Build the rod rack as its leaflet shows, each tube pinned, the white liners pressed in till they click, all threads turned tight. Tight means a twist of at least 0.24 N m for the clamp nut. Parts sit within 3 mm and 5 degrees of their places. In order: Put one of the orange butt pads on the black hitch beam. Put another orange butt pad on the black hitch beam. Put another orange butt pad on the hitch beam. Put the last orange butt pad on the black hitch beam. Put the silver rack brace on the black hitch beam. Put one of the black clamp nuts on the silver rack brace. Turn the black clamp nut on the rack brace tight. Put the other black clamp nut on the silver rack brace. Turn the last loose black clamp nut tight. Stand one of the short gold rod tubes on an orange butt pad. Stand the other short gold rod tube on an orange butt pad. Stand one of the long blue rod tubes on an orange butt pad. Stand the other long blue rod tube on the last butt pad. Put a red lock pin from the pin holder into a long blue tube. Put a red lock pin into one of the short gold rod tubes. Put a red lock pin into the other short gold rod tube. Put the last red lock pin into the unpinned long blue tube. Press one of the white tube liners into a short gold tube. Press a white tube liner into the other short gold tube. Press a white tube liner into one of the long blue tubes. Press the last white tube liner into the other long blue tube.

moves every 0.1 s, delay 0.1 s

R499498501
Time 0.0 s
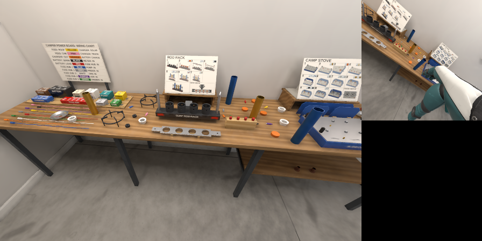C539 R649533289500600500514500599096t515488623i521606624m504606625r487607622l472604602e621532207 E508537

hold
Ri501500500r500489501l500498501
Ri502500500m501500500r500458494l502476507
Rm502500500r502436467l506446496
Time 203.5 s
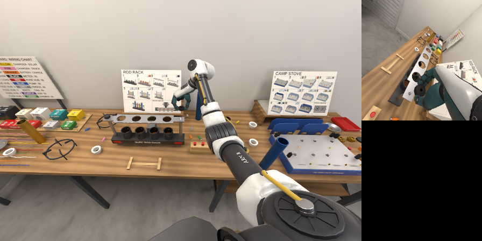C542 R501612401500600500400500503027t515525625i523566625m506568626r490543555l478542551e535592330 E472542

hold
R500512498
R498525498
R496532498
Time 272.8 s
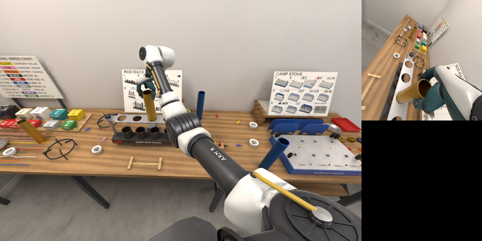C542 R459595402501600501406501535043t515517624i524575625m506575625r490542556l478541551e503579327 E472542

hold
hold
R498498497
hold
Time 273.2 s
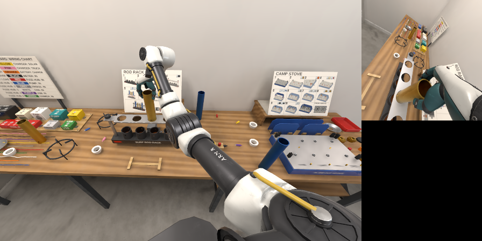C542 R459595402501600501406500535043t515517624i524575625m506575625r490542556l478541551e502579327 E472542

hold
R500497498
hold
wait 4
R500516498
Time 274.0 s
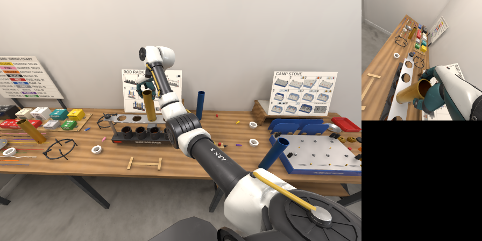C542 R458595402501600501406500535043t515517624i524575625m506575625r490542556l478541551e502579327 E472542

R500536498
R500550498
R500546499500500500500
R500535498
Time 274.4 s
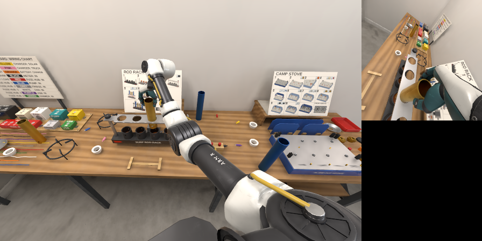C542 R459609402501600501406501535043t515517624i524575625m506575625r490542556l478541551e504586325 E472542

R500525498
R499521498
R499523498
R499521497
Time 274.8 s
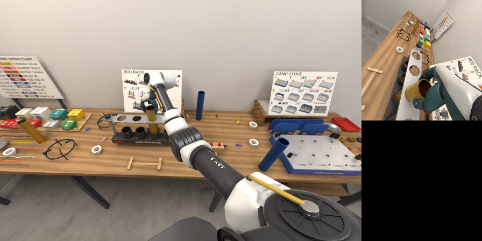C542 R459620402501600501406501535043t515517624i524575625m506575625r490542556l478541551e505591323 E472542

R500515498
R500507498
hold
hold
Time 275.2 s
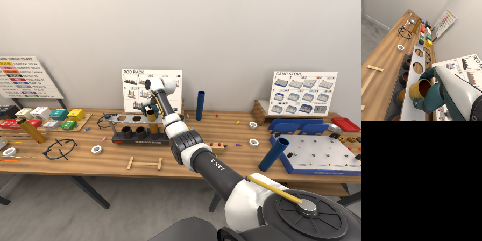C542 R459626402501600501406500535043t515517624i524575625m506575625r490542556l478541551e505593322 E472542

Rt501517497i499492499m500492498l500501500
Rt500506500i500497500m500497500
Rt500499500i500501500m500501500l500499500
Rt500497500i500503500m500503500l500499500
Rt500495500i500505500m500505500
Rt500489500i500512500m500512500r500500503l501498502
Rt500491500i500509500m500510500r500499503l501499505
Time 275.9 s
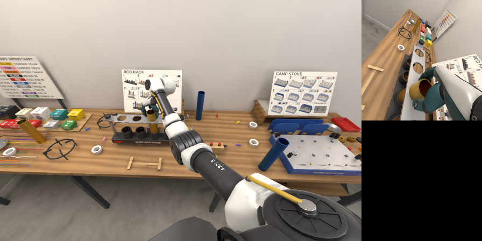C542 R459626402501600501406501535052t515513624i524579626m506580626r490542556l478540551e505593322 E472542

Rt500495500m500506500r500498507
Rr500499504l500500503
R499498499l500501503
Rr500500502l500500503
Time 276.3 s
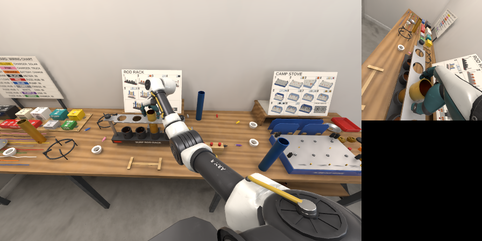C542 R459626402501600501406501535067t515506624i524587626m506588626r490541562l478539556e505594322 E472542

hold
Rr500500502
Rr500500502l501500501
R500496498l501500501
R500488498r500500502
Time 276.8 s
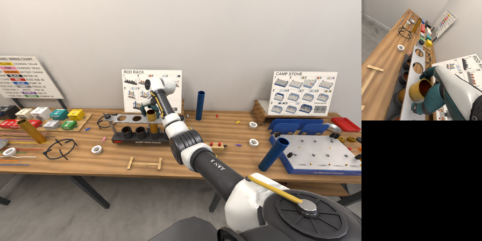C542 R458626402501600501406501535067t515506624i524587626m506588626r490541565l479539559e505593322 E472542

R500478498
R501467499500501500500
R505460499500502500500
R514455502500506500500
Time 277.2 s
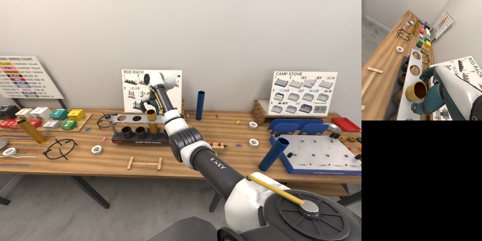C542 R459618402501600501407500536067t515506624i524587626m506588626r490541566l479539559e505591323 E472542

R523456504499510500500
R519470503
R509486501
R500498499500500500500
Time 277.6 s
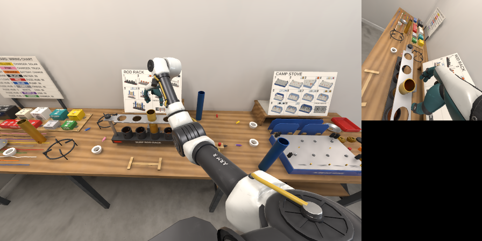C542 R466604404501600500410501544067t515506624i524587626m506588626r490541566l479539559e507588326 E472542

hold
hold
hold
hold
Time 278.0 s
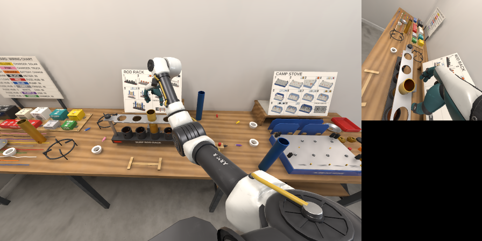C542 R466605404501600501410501544067t515506624i524587626m506588626r490541566l479539559e507588326 E472542

R500498498 B502501501
B506503504
B510506506
B514509509
B518511511
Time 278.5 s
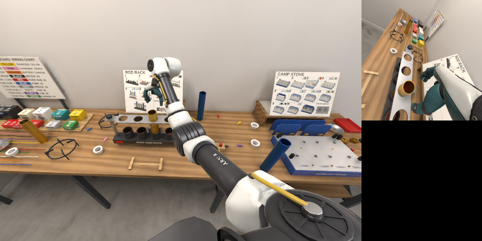C542 R465604404501600501410500544067t515506624i524587626m506588626r490541566l479539559e506587326 E472542

B522513514
B526516517
B530518519
B533520521
